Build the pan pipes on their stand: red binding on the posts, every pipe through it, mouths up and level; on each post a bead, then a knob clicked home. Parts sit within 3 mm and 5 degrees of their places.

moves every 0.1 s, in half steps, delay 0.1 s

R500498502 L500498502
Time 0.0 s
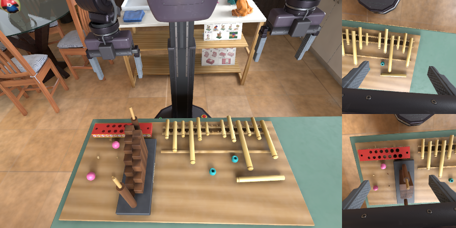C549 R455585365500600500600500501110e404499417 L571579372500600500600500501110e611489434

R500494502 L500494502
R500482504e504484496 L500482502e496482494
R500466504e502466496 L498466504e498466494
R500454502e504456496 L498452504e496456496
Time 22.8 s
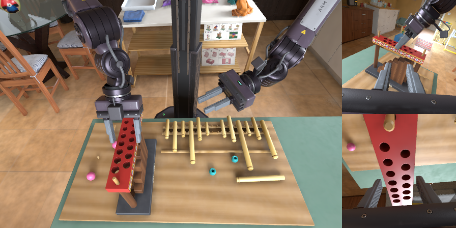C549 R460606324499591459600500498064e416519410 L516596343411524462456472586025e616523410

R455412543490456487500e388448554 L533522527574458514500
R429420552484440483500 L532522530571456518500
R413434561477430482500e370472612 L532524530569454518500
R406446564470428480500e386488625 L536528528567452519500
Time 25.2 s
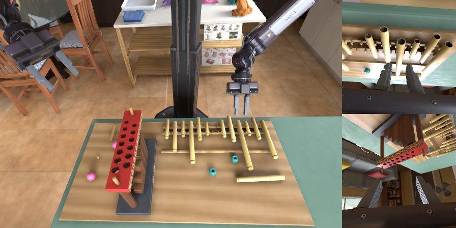C549 R422576350561564454559500580064e372510456 L562647375499576436600500498025e616539421

hold
hold
L502506499
L503518497
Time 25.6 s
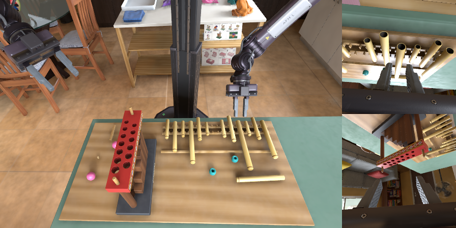C549 R422576350561564454559500580064e372510456 L562648375499576436600500498025e616540421

L501528497
L500534500
L501534502
L501528502
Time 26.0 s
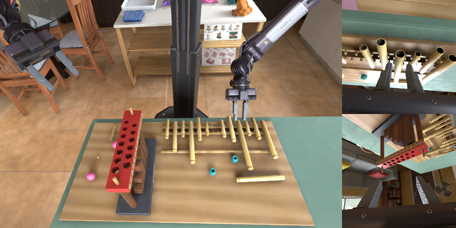C549 R422576350561564454559500580064e372510456 L562655374499576435600500498025e614545423

L499520503
L499512503
hold
hold
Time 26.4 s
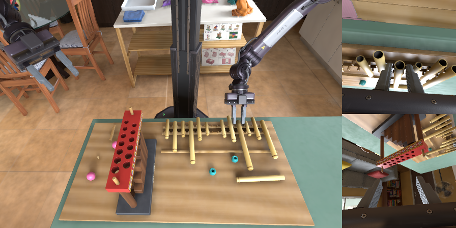C549 R422576350561564454559500580064e372510456 L562659374499576435600500498025e613548424

L499500503500500500475
hold
hold
L501498502
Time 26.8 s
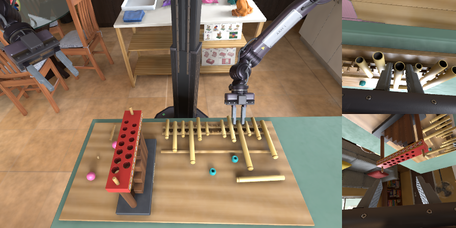C549 R422576350561564454559500580064e372510456 L562659374499576436600500498018e613548424

hold
hold
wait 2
L501486502
L500466500499502498500
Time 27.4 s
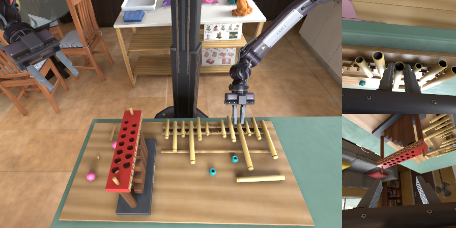C549 R422576350561564454559500580064e372510456 L562658374499576436600500498018e613547424

L497430497499510494500
L486400493499520487500
L473388483498540475500
L464392476498560464500
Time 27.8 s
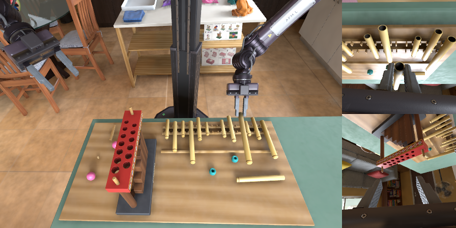C549 R422576350561564454559500580064e372510456 L559639372496576436598489481018e617531417

L459404474495570459500
L457420475493572457500
L459432474491574458500
L459436474487574460500
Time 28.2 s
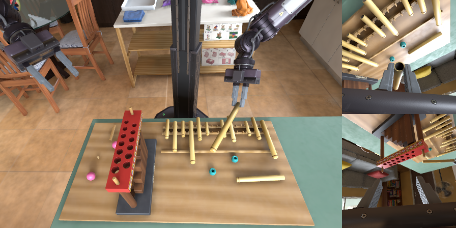C549 R422576350561564454559500580064e372510456 L550621366486576437565459436018e617513409

L456438473485572459500
L453440472485572459500
L450442469483570460500
L449442467479570461500
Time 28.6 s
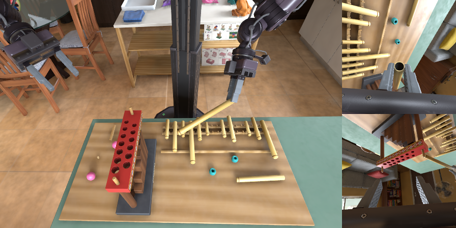C549 R422576350561564454559500580064e372510456 L539608359475575439507439421018e615502407

L449442467477570462500
L446442466476570460500
L444442465473570462500
L444444465472570464500
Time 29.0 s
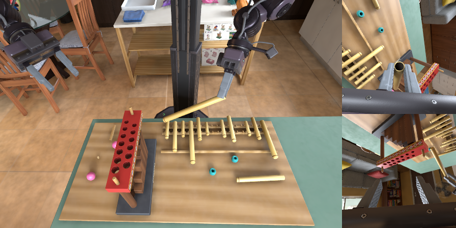C549 R422576350561564454559500580064e372510456 L529596352467573441456432441018e614499408

L443446463469570463500
L442448462467568464500
L442450462465566465500
L444450461464566466500
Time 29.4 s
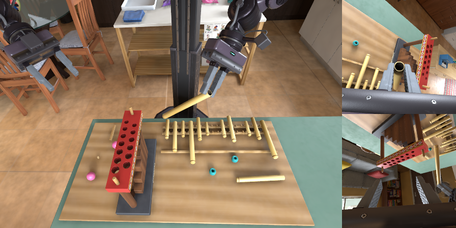C549 R422576350561564454559500580064e372510457 L514584342455570445417445498018e616520408

L440450461461566464500
L433450459459566465500
R499500503 L421446453460564467500
L412440446459560470500
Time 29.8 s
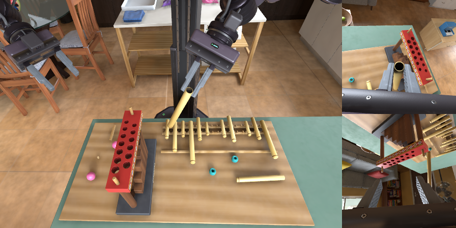C549 R422576350561565454559500580064e372510456 L500573331446567449419475553018e603543398

L406436442464550476500
L402436439472538481500
L402438438483520490500
L401442436492508497500
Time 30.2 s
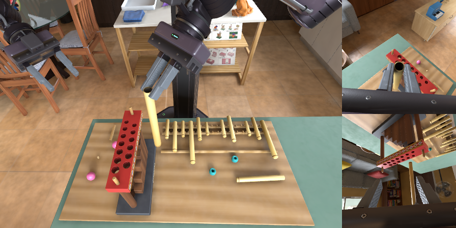C549 R422576350561564454559500580064e372510457 L478560317441565452436499577018e580546380

L398450435
L403462437
L432484453
L465506474
